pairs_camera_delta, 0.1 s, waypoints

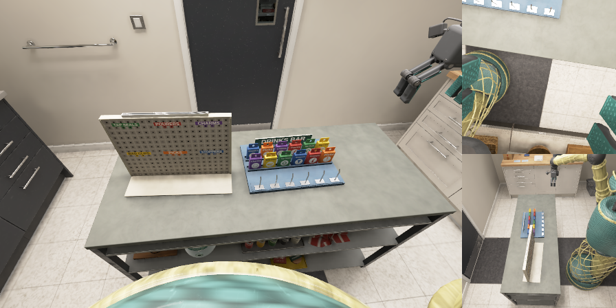R 466 -133 493, 0 69 72, 100 2 -2, 112. Base. Camera 795, 0 -69 -73

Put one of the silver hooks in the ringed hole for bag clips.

position x=+3 y=+1 z=-1 rotation rx=+0.2 ry=-0.1 rz=+0.1 | base forward=+0 left=+0 turn_left=+3.4
